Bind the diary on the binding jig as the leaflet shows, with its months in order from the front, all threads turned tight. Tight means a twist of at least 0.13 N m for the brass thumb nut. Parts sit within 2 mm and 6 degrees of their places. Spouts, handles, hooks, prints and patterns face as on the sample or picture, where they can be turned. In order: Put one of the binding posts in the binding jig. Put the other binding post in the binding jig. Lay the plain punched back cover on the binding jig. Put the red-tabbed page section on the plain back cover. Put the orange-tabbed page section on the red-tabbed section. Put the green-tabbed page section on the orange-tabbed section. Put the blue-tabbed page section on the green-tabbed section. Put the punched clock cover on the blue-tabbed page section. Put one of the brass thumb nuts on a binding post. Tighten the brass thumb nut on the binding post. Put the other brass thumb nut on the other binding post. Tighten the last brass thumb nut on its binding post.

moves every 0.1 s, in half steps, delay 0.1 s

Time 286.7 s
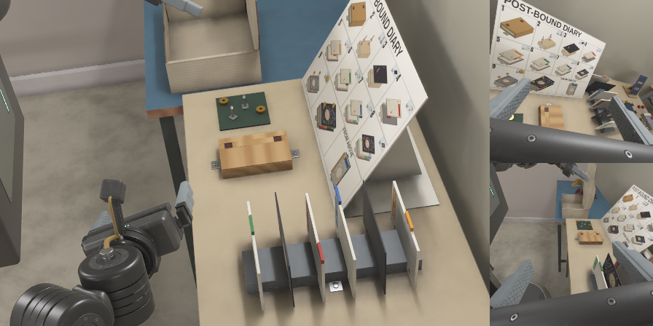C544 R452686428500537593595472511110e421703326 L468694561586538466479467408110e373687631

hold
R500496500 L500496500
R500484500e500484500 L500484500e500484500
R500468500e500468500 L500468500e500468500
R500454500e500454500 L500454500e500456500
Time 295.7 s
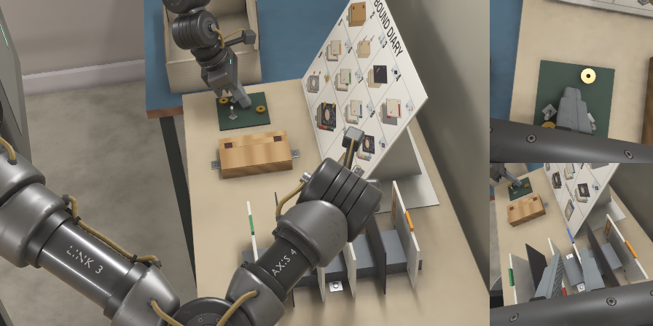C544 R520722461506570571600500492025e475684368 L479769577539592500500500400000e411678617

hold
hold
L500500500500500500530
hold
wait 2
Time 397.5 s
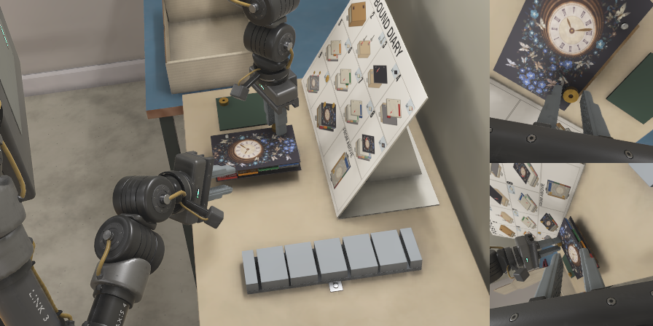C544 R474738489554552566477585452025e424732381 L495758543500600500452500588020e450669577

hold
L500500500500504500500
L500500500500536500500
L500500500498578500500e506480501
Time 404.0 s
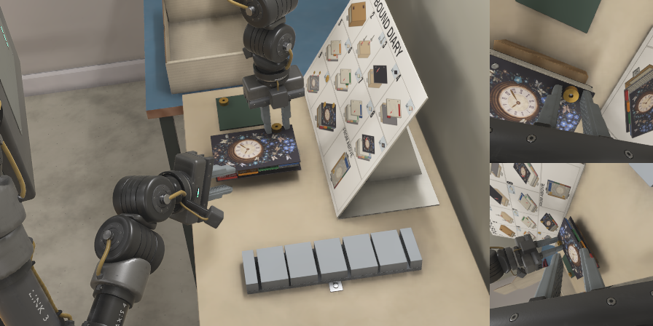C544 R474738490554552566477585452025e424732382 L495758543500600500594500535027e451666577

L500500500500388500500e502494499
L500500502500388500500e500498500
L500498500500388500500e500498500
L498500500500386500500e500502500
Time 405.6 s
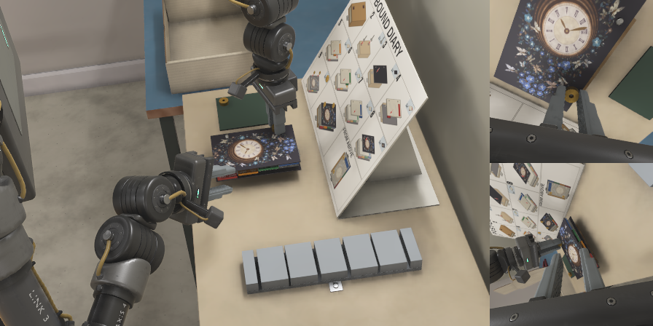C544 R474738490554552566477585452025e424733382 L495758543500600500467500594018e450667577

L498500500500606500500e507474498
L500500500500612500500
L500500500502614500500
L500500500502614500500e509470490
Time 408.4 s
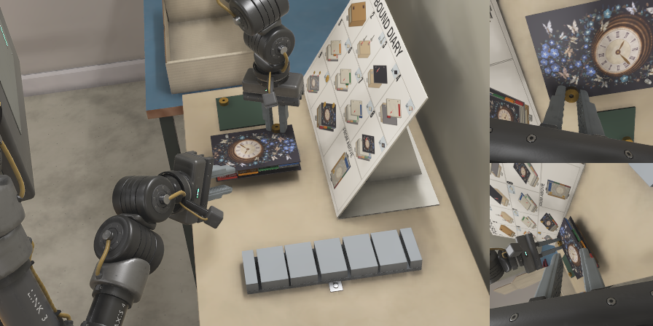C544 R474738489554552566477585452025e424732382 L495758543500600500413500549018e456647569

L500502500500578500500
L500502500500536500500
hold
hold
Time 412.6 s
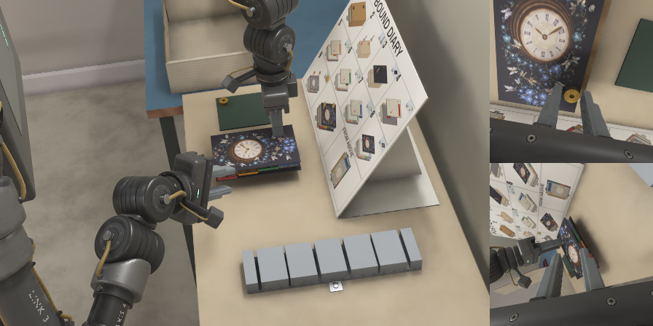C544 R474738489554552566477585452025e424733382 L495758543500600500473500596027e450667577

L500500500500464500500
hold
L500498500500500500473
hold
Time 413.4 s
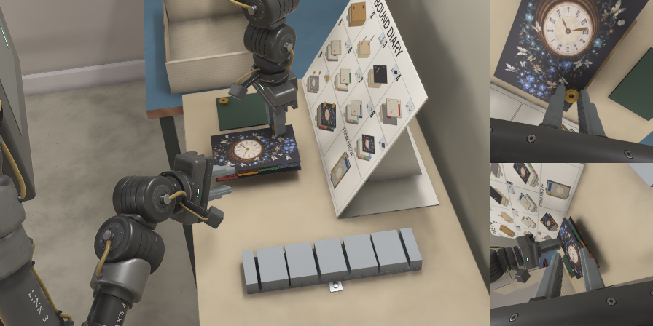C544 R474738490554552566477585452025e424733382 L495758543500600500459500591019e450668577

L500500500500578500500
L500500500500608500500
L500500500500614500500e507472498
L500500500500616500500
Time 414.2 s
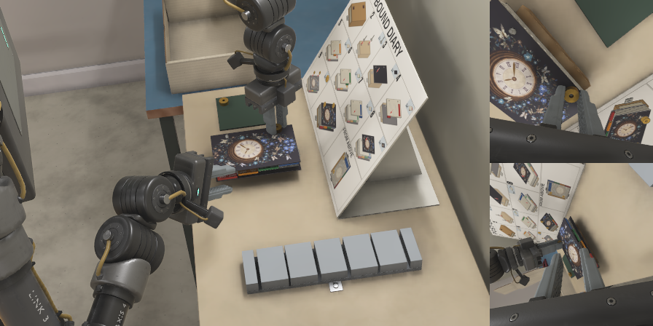C544 R474738490554552566477585452025e424733382 L495758543500600500579500561019e452660576

L500502500500616500500
L500502500500614500500e505468487
L500502500500614500500
L500502500500614498500
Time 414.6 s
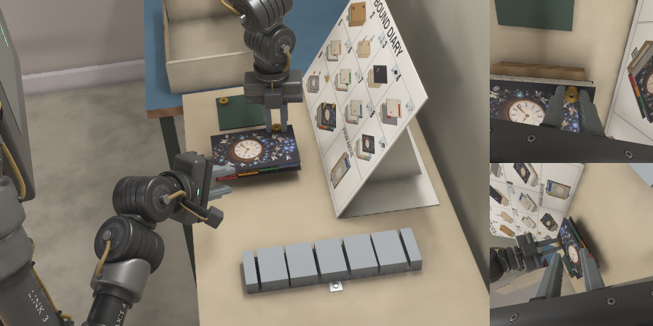C544 R474738490554552566477585452025e424733382 L495758543500600500599500486019e454654573

L500502500500614500500e502488492
L500502500500614500500e500498498
L500502500500614500500e500502500
L500502500498614500500e501502502
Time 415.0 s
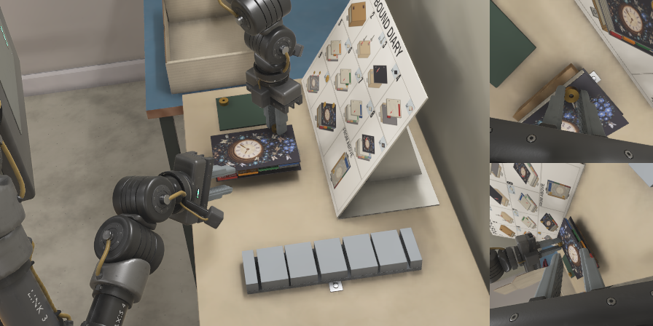C544 R474738489554552566477585452025e423732382 L495758543500600500558501419019e455651571

L500502500498614500500e499504506
L500502500500614500500e499508504
L500502500500614500500e500506502
L500502500500614500500e500498498
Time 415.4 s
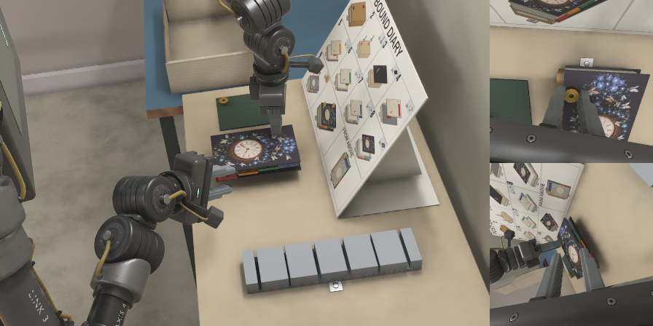C544 R474738490554552566477585452025e423732382 L495758543500600501473501404019e455651572

L500502500498614501500e500500500
L500502500500614502500e500504500
L500502500500616502500e500502498
L500502500500616502500e500502498
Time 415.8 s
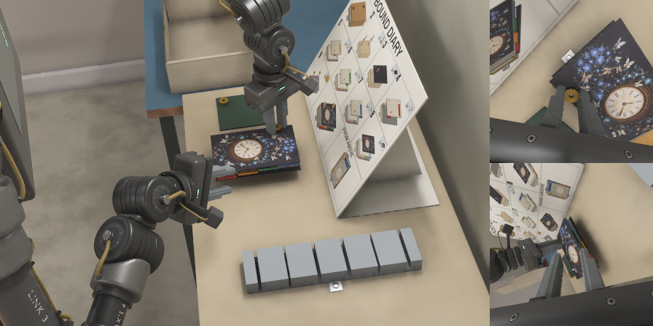C544 R474738490554552566477585452025e424733382 L495758543500600501412500452019e455651572

L500502500500614500500e501508502
L500502500500590502500
L500502500500564502500
L500502500500546502500
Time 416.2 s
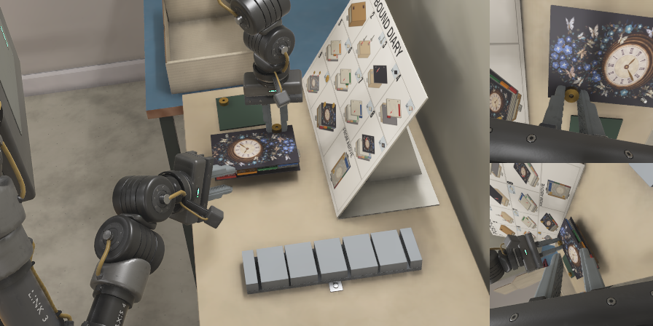C544 R474738490554552566477585452025e424733382 L495758543500600500400500508019e455651572

L500500500500496500500
hold
hold
hold
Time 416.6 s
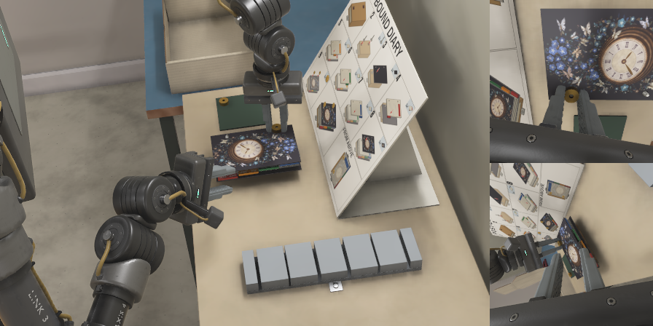C544 R474738490554552566477585452025e424733382 L495758543500600500401500511019e455651572

hold
L500500500500500500512
hold
hold
hold
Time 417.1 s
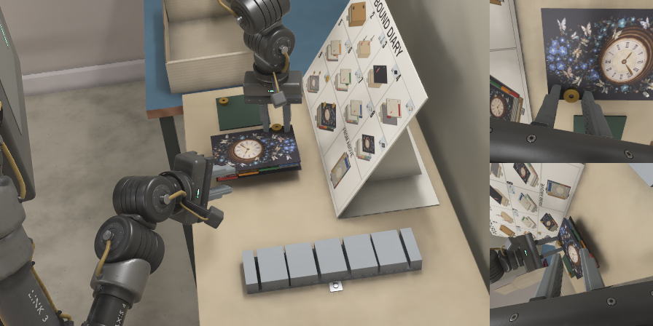C544 R474738490554552566477585452025e424733382 L495758543500600500401500511031e455651572

L500498500500500500504
L500490500
L500480502
L490478514500494500500
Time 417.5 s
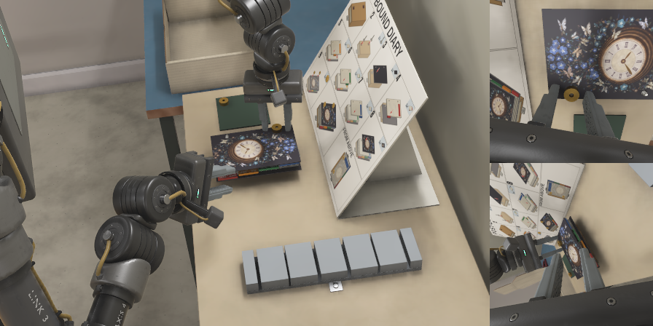C544 R474738490554552566477585452025e424733382 L495756543500600500401500511035e455650572

L477482531500486500500
L464490553500476500500
L454498565500470500500
L446506573500468500500
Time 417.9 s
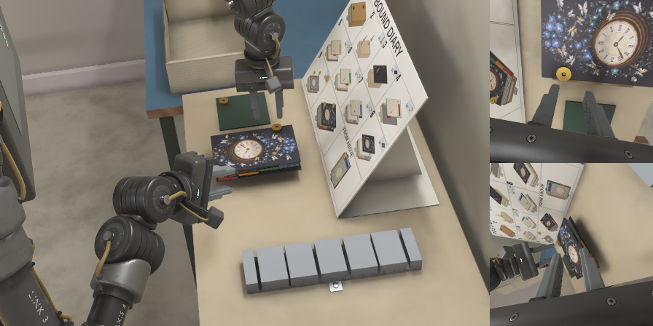C544 R474738489554552567477585452025e424733382 L489754552500600500400500496035e450647583

L443510576500466500500
L440514580500466500500
L440514580500466500500e440522582
L441516576500466502500e437522575
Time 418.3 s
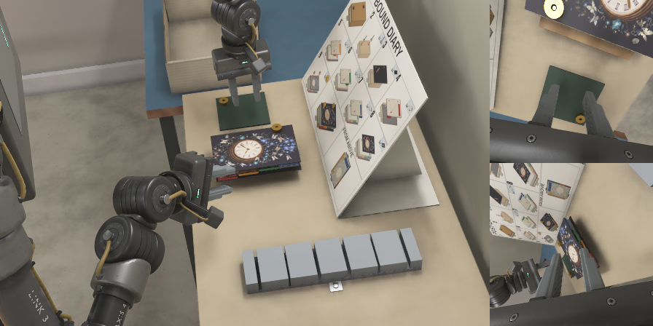C544 R474738489554552567477585452025e424733382 L477756568501600500404501473035e439649599

L446516573500466500500e440516565
Re502502500 L452514564500472500500e447512552
L462510552500478500500e456508542
L476508531500486502500
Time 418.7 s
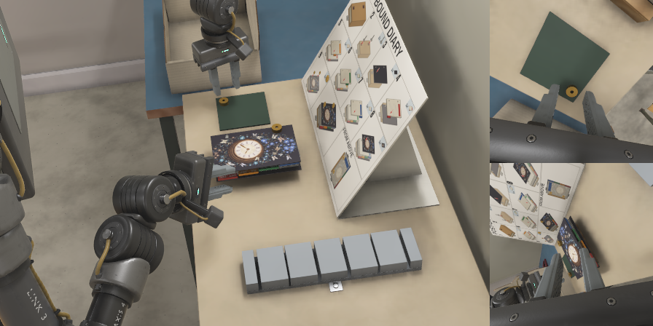C544 R474738490554552566477585452025e424733382 L467759581500600500411500454035e429652611

L491502512
hold
hold
hold
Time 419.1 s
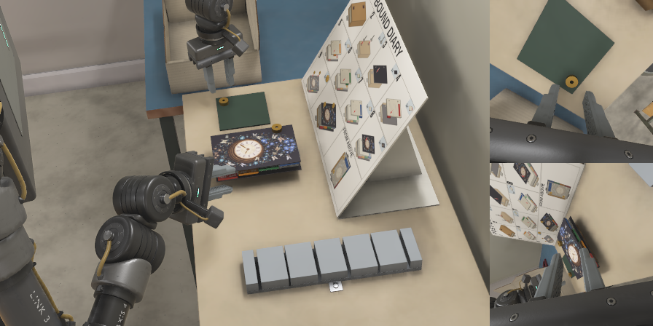C544 R474738489554552566477585452025e424733382 L466760583500600500412500452035e427653612

L500514498
L501530496
L501540496
L503540497
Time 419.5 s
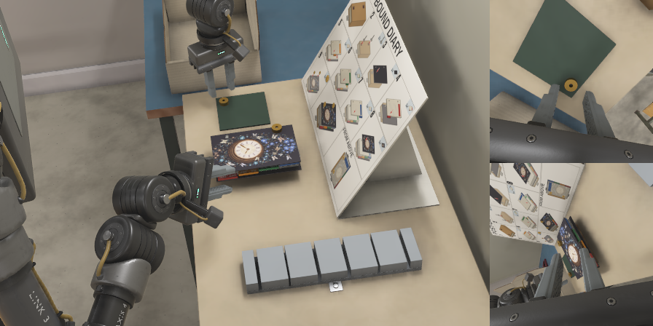C544 R474738490554552566477585452025e424733382 L466764582500600500412500452035e428655611

L500532498
L500522498
L500514500
L500508500
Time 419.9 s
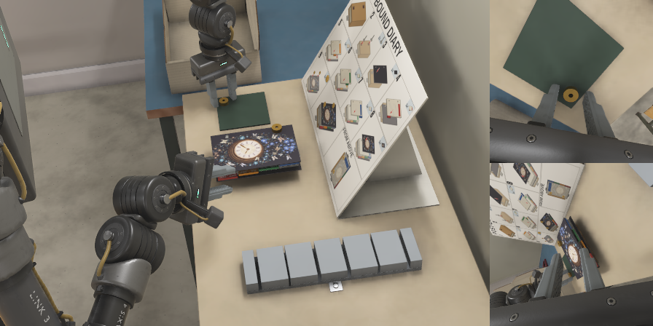C544 R474738490554552566477585452025e424733382 L466770582500600500412500452035e429659609

hold
hold
L500500500500500500465
hold
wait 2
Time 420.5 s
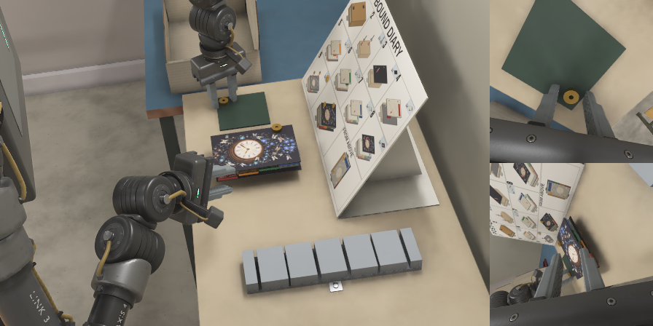C544 R474738490554552566477585452025e424733382 L466770582500600500412500452026e429660609

hold
hold
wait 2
L500488500
L499476496
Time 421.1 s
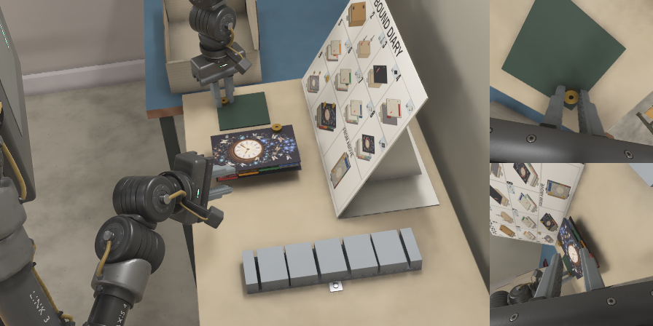C544 R474738490554552566477585452025e424733382 L466770582500600500412500452019e429660609

L504466476500492498500
L508466453500484500500
L512466429500476500500
L516468415500472500500
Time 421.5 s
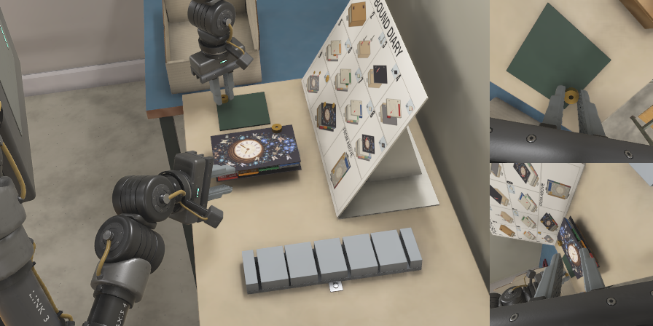C544 R474738490554552566477585452025e424733382 L468763574500600500417500444019e432657607

L518468406500468500500
L517470401500466500500
L515474403500466500500e549496438
L515478409500466500500e545494439
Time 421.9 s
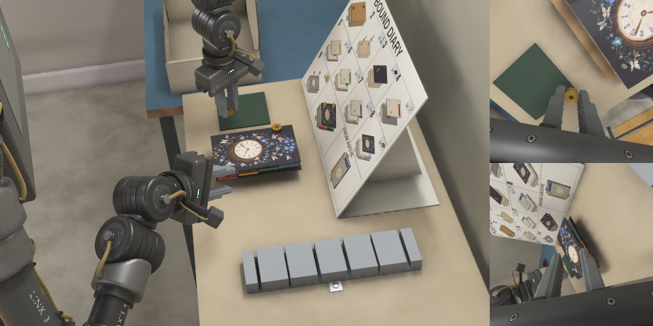C544 R474738490554552566477585452025e424733382 L471758557500600500430500428019e439656600

L514484421500468500500
L510492437500468500500
L506498460500472500500
L503502486498472500500
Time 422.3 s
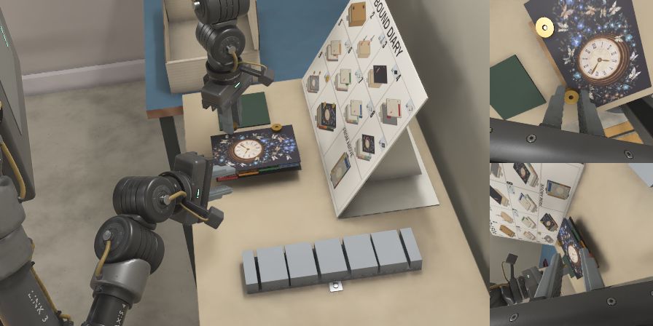C544 R474738489554552566477585452025e423733382 L473755541500600501450501413019e447657587

L500502500498446500500
L500500502500414500500
L498500501500394500500
L500500500500390500500
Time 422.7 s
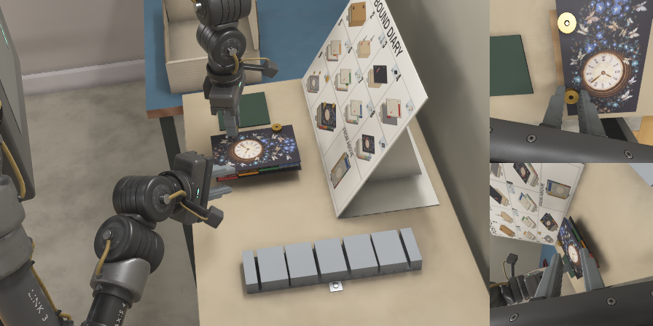C544 R474738490554552566477585452025e424733382 L474755541500600500500500400019e446660588

L500500500500390500500e500502500
L500500500500390500500e503496497
L500500500500390500500
L498500500500390500500e500496502
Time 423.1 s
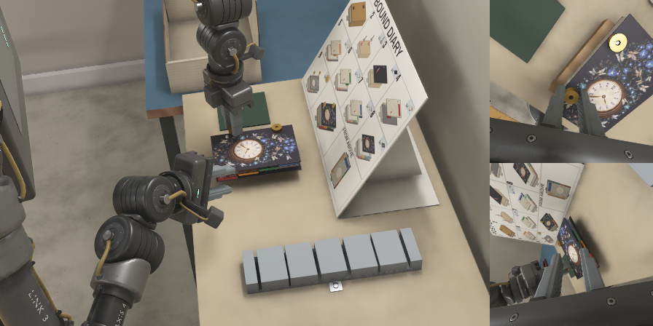C544 R474738489554552566477585452025e424733382 L473755541500600500569500428019e446662589

L500500500500390500500
L500498500500390500500e500502500
L500500500500390500500e500494502
L500500500500390500500
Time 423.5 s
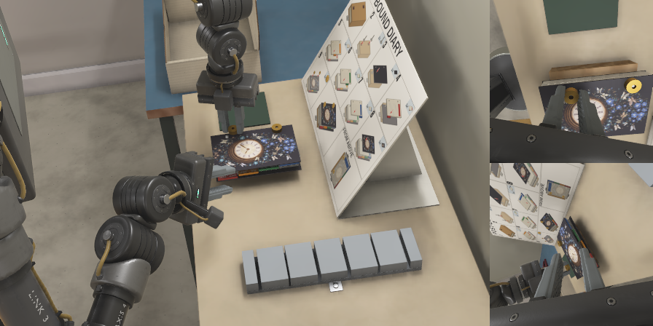C544 R474738490554552566477585452025e424733382 L473755541500600500600500496019e446661589

L500500500500390500500e500500500
L500500500500390500500e500496502
L500498500500390500500
L500498500500390500500e498506501
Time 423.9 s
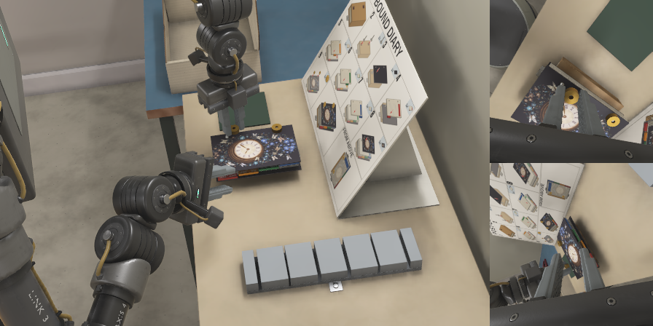C544 R474738490554552566477585452025e424733382 L474755541500600500581500559019e446661588

L500500500500388500500e500494502
L500500500498388500500
L498500500498390500500e497508503
L500500500500398500500
